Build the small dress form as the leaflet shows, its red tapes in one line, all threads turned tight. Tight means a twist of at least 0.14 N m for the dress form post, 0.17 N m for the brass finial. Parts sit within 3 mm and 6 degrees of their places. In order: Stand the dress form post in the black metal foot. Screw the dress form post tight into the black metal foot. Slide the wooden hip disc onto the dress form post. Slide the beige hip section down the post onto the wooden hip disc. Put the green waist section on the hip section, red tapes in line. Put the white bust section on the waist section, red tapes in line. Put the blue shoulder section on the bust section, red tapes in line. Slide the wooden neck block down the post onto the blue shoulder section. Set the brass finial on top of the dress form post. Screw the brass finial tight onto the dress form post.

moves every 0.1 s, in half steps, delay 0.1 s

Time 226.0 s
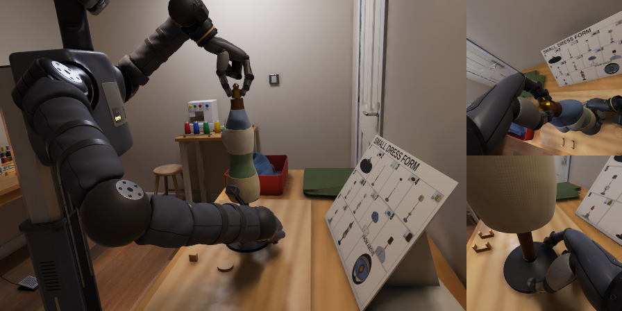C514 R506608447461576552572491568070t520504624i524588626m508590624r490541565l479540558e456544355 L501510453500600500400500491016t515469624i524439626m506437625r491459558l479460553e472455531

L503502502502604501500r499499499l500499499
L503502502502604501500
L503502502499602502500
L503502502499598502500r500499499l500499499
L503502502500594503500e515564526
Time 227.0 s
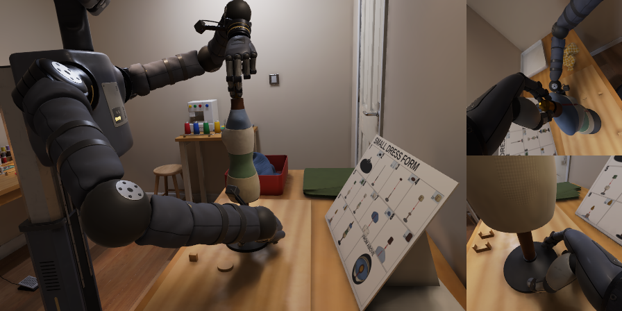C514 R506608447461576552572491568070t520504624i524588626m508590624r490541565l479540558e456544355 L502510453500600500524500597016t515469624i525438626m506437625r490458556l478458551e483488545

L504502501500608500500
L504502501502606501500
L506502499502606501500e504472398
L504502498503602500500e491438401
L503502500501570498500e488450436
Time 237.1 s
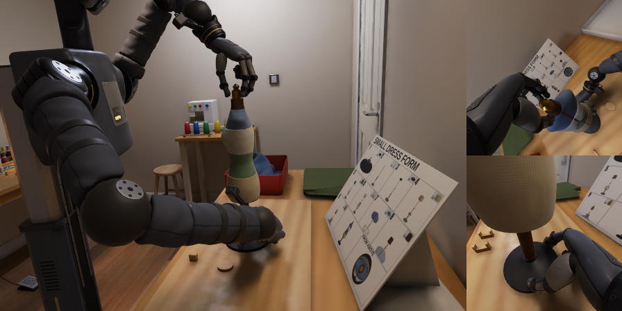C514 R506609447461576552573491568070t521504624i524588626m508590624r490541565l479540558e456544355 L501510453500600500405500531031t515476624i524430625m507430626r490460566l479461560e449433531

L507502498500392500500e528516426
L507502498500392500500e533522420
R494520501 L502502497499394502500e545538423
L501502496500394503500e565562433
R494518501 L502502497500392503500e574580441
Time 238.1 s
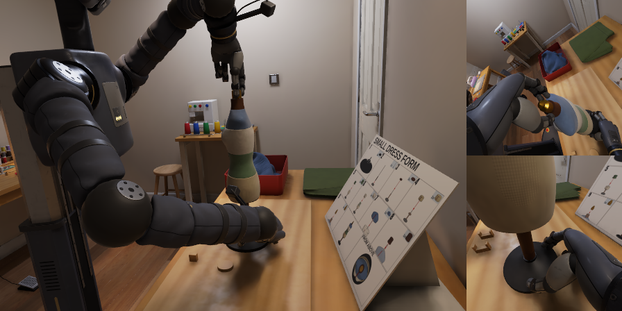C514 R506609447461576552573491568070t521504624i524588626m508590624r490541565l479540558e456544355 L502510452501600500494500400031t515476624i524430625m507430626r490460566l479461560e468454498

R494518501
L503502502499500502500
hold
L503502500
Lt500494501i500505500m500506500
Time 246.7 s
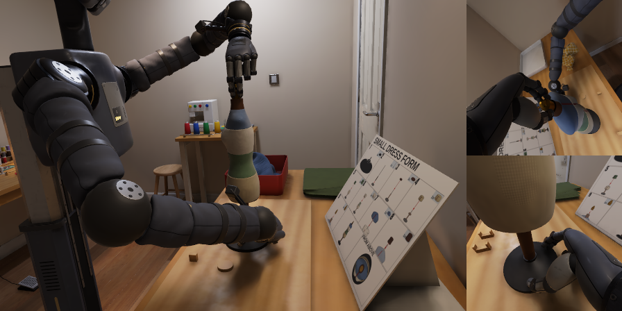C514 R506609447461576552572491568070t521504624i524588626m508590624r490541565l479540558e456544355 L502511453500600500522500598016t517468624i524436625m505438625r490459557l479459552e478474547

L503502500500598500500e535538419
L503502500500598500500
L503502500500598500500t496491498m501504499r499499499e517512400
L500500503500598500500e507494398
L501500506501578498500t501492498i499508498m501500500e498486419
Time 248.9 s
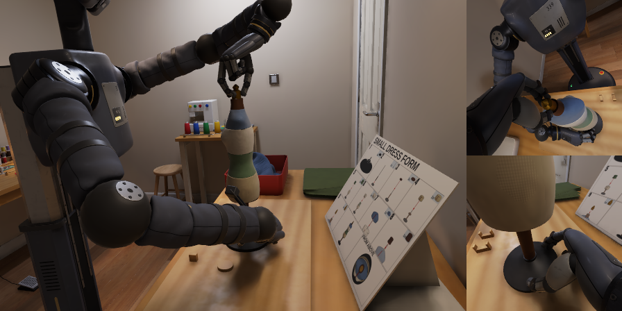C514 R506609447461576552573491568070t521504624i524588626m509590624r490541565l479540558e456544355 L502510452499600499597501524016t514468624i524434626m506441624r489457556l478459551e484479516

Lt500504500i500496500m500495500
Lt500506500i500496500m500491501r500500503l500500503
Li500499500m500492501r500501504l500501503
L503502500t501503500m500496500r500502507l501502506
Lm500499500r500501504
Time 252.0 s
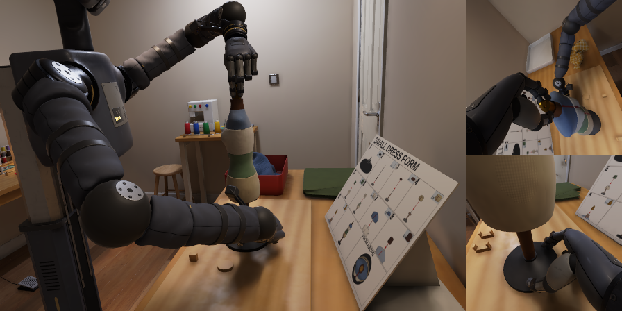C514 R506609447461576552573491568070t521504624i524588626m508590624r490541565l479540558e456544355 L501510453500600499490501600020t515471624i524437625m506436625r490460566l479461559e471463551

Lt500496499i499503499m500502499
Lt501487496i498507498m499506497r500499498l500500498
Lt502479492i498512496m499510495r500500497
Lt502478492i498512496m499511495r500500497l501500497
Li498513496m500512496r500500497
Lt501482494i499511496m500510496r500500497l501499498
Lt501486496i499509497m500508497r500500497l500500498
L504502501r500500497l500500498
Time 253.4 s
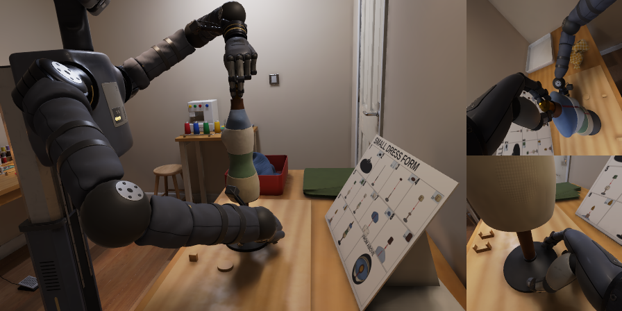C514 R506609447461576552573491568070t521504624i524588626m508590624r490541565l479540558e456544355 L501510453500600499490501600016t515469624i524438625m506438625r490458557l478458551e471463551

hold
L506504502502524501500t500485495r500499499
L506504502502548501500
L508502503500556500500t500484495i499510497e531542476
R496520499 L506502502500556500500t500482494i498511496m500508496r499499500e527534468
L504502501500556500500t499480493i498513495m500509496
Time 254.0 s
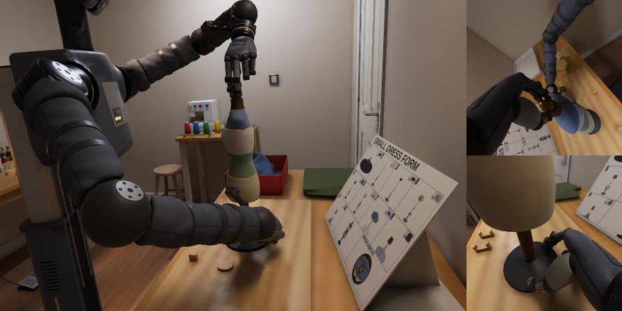C514 R506609447461576552573491568070t521504624i524588626m508590624r490541565l479540558e456544355 L502511454500600500524500597015t517468624i524437626m506439625r490458556l478458551e476470548

R496518499 L504502501500558500500i497514495
L504502501500558500500t495480493e520520450
L504502501500554500500
L502502501502534501500
Lt493481493i498516495
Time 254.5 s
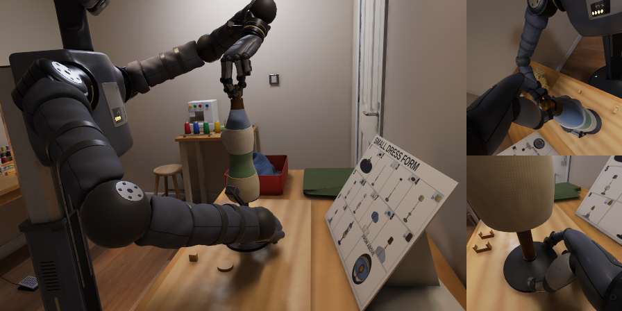C514 R506609447461576552573491568070t522504624i524588626m509590624r490541565l479540558e456545355 L502511453500600500569500572014t519467624i523437626m505440624r489457556l478458551e483478534

L503502502500502500500
hold
Lt495486495i499512496m500506498
Lt498495499i500504499m500502499
Lt500501500i500499500m500499500
Lt500502500i499498500m500497500
Lt500503500i499497500m500496500
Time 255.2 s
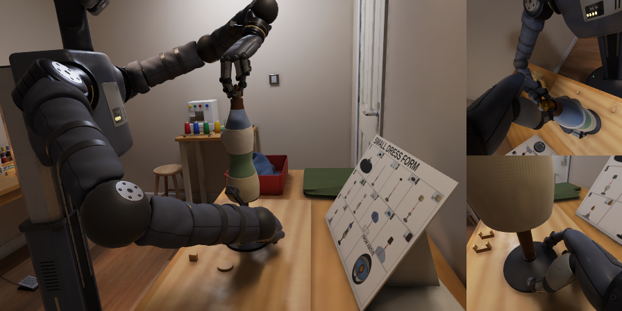C514 R506609447461576552573491568070t522504624i524588626m509590624r490541565l479540558e456545355 L502511453500600500569500572017t520469624i524435626m505439625r489457556l478458551e483478534

Lt500504500i499496500m500496500
Lt498505500i500495499m501493500r500502503l500501504
Lt497505500i500497499r501503504l500501503
Lt496503501i501499500m501496501r500502507l501502505
Lt497502500l501501502
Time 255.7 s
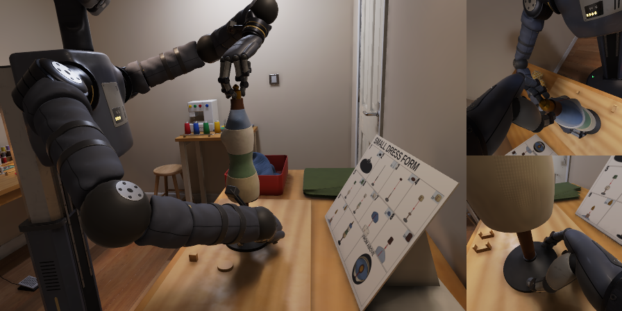C514 R506609447461576552573491568070t522504624i524588626m508590624r490541565l479540558e456545355 L502511454500600500570500572030t517475624i523430625m506431625r490459559l478459554e483478534

L503500500500496500500r500501503l500500502
L502502501500476500500r500500502l500500502
L503502502500460500500r500500502e487484540
L502500504499470502500
Lr500500502l501500502
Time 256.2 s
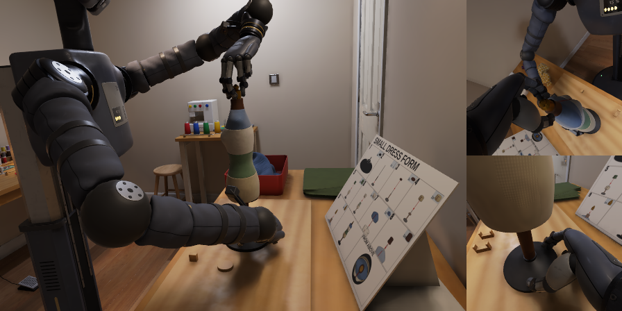C514 R506609447461576552573491568070t521504624i524588626m508590624r490541565l479540558e456544355 L502511454500600500555500584031t515476624i524430626m506430625r490460565l478460557e481476539

L504502498r500500501
hold
hold
hold
L504502498
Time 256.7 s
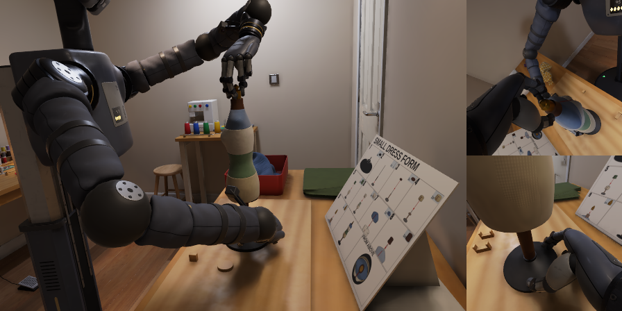C514 R506609447461576552573491568070t521504624i524588626m508590624r490541565l479540558e456544355 L502511454500600500553501585031t515476624i524430626m506430625r490460566l479460559e481476540

hold
hold
hold
Lt500497501i500506500m500505500
Lt500496501
Lt500496500i500507500m500506500
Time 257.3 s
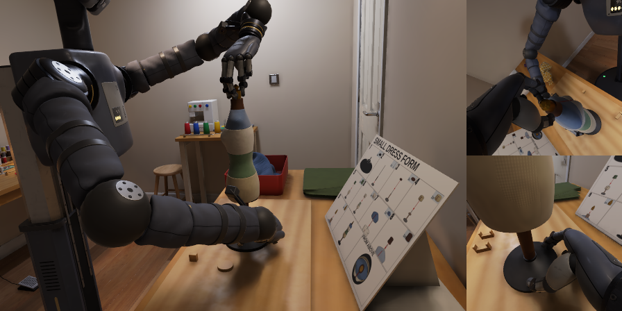C514 R506609447461576552573491568070t521504624i524588626m508590624r490541565l479540558e456544355 L502511453500600500553501585027t515475625i524433626m506432626r490460566l479460559e481476540

Lt500494500i500507500m500506500
Lt500494500i500502500m500505500
Li499501499m500506500
Lt500495498i499507498m500503498
Lt501484494i498513496m500507496r500499498l500500498
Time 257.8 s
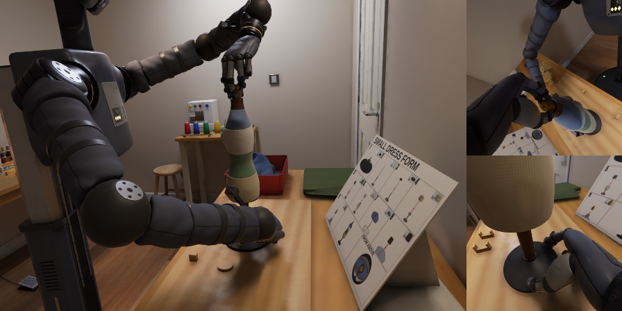C514 R506609447461576552573491568070t522504624i524588626m508590624r490541565l479540558e456544355 L502511453500600500553501585017t515470625i524438626m506439626r490460566l479460559e481476540

Lt502478492i498515496m500510495r500500497
Lr500500497l501500497
Lr500500497
Lr500500497l501499498
Lr500500497l500500498
L503500502500504500500
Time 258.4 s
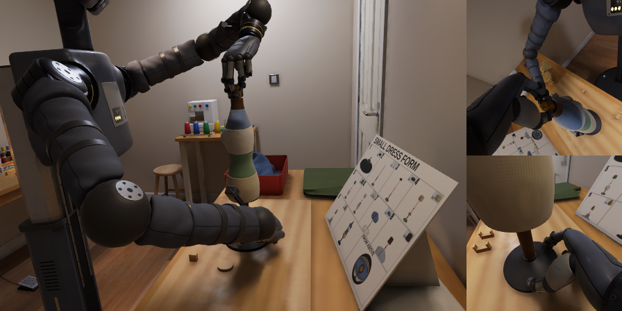C514 R506609447461576552573491568070t522504624i524588626m508590624r490541565l479540558e456544355 L502511453500600500553501585015t515469624i525439626m507440625r490460561l479460555e481476540

L503500502500518500500r500499497l500500498
L503500502500534500500t502478492i497514495l500499498
L506500502500542500500t502475491i496516494m499511495r500499497l500499498
L503500502500542500500t501472489i496518493m499512494l500499498e508502456
L502500504502526501500t499472488i496519493r500499498
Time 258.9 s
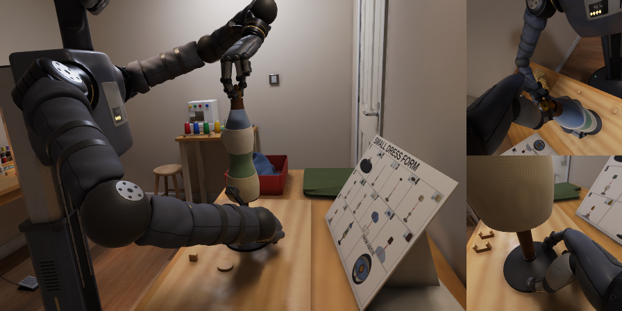C514 R506609447461576552573491568070t522504624i524588626m509590624r490541565l479540558e456545355 L502511453499600499573501568014t519468624i524437626m506441625r490459557l478459552e483478532

Lt497472488l500499499
Li497520492r500498499
hold
L503500502500502500500t495473488
L503500502500516500500
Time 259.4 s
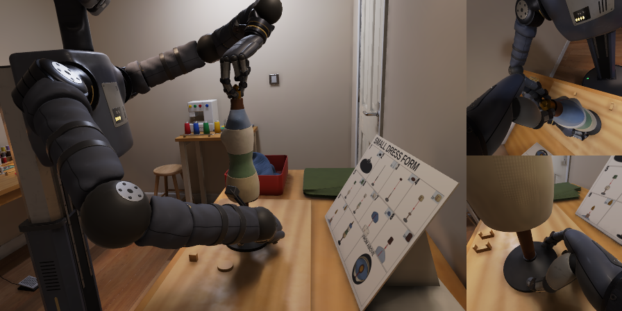C514 R506609447461576552573491568070t522504624i524588626m509590624r490541565l479540558e456545355 L502511453499600500578501563014t520468624i523437626m505441625r490457556l478458551e483478530

L503500502500528500500
L503500502501520498500t494473488r499500500
L503500502501508498500
Lt493473489
hold
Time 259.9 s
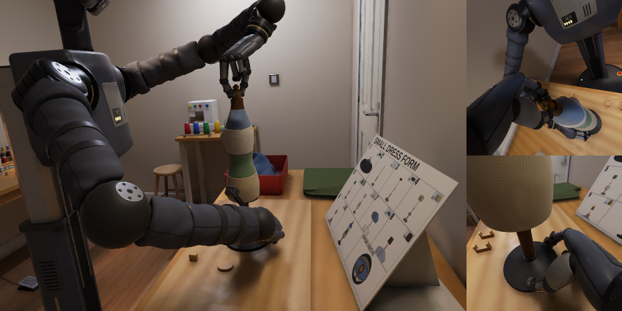C514 R506609447461576552573490568070t522505624i524588626m508590624r490541565l479540558e456545355 L502511453500600500586500551014t520468624i523437626m505441625r490457556l478458551e484479526

L503500502500502500500
L503500502500514500500t492473489
L503500502500524500500
R497520498 L503500502502518501500t491472488
hold
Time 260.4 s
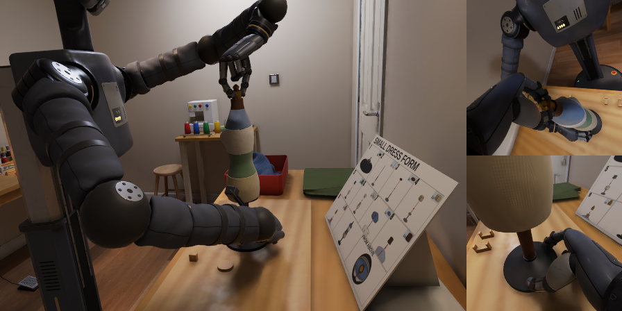C514 R506609447461576552573490568070t522505624i524588626m509590624r490541565l479540558e456545355 L502511453499600499591501542014t518468624i523437626m505441625r490457556l478458551e484480524

hold
R515496476m498499501 L505500504500502500500t496479492i498515495m500508496
R531474451t493499500i500502499m498500501 L505500504t506495499i500505499m500502499
R534452431t496496500i500504499m499502500l500499501 Lt509507503i500498501m500495502
R517440418t499494500i500505500m499504500r500500501 Lt509508502i499497500m500494502
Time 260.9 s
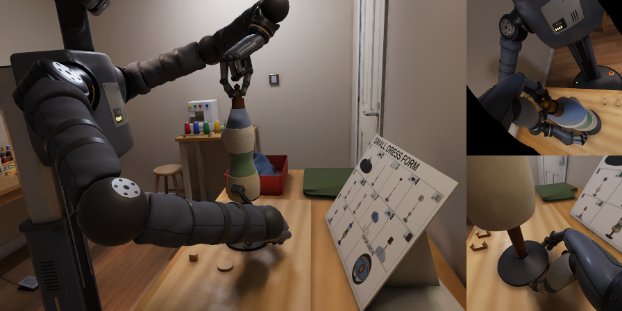C514 R510605440460576551572492568070t516505624i524589625m507590625r490541565l479540558e455543353 L502511453499600500591501540008t507463622i524437626m505444623r490457556l478458551e484480522

R486430415i500504500 Lt509508501i499496499m500494501
R457422423e448434436 L499496502t505506500i499497499m500495500
R447424433 L500470503t502511500i500490498m500486500r500502504l500502504
R449430442 L497442508t499518501i500481499m501477500r500501504l500501503e490464490
R456442452 L493434532501502498500t499523500i500478499m501472499r500502507l501502505
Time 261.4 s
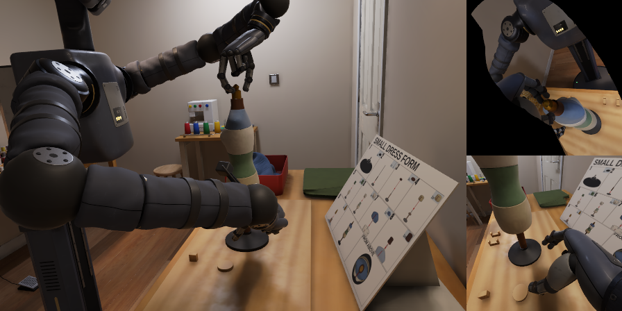C514 R501583417461577551573492568079t515499624i524594625m506594625r490541566l479539559e440524335 L502504454499600500591501541042t516481624i523423625m505425625r490459559l478459554e483476521

R465456464 L489438562t499520500i500482500m501480500l501500503
R480476483 L487454588500502500500i500491500m500490500r500500503l500500503
L486474602r500500502l500500502e486494589
L487484600r500500502e481496588
L487486588499498502500l501500501e480498577
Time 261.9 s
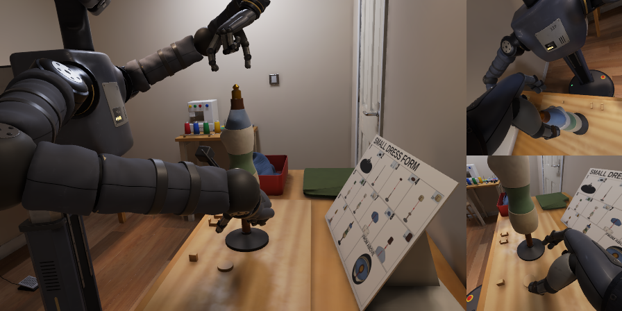C514 R496577412461576551572492568079t515499624i524594625m506594625r490541566l479539559e434519332 L499493474500600500592500539080t515500624i523406625m506405625r490459564l478460558e480472536

L486488569m500501500r500500501l501500501
R500500497 L488490553502498501500r500500501
L494494528l500501501
hold
hold
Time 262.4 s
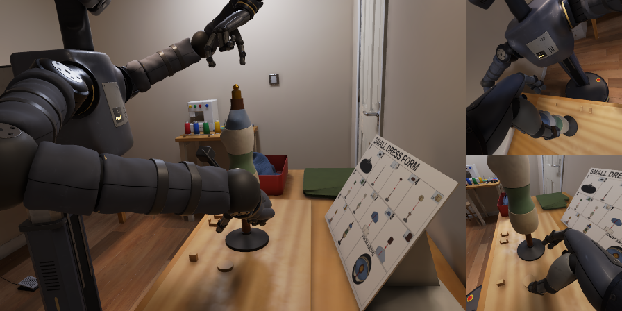C514 R496577412460576551572492569079t515499624i524594625m506594625r490541566l479539559e435519332 L497491489499600500591501540080t515501624i523406625m506406625r490460566l478461559e476472551

hold
hold
L499500502
L498500503
L496498502
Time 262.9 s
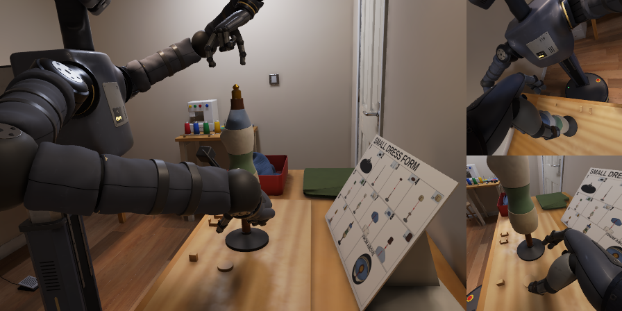C514 R496577412460576551572492569079t515499624i524594625m506594625r490541566l479539559e435519332 L497491489499600500591501540080t515501624i523406625m506406625r490460566l478461559e476472551

hold
hold
hold
hold
hold
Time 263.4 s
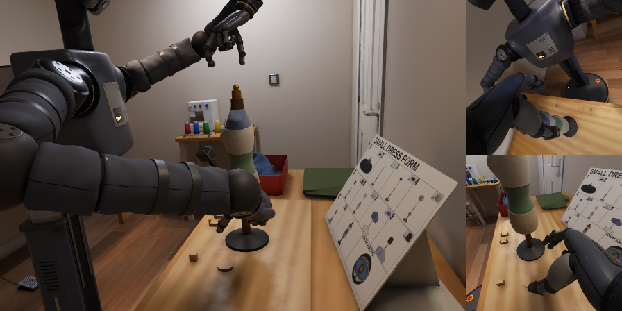C514 R496577412460576551572492569079t515499624i524594625m506594625r490541566l479539559e435519332 L496491489499600500591501540080t515501624i523406625m506406625r490460566l478461559e476472551

hold
hold
hold
hold
hold
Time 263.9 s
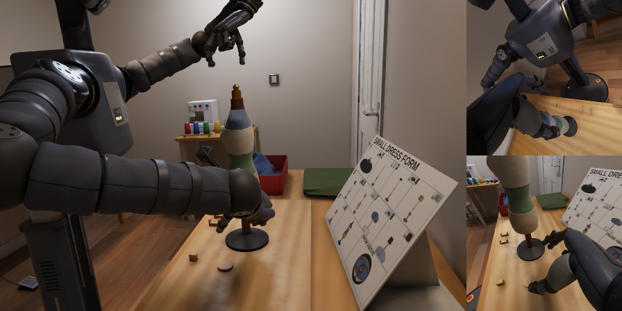C514 R496577412460576551572492569079t515499624i524594625m506594625r490541566l479539559e435519332 L496491489499600500591501540080t515501624i523406625m506406625r490460566l478461559e476472551

done
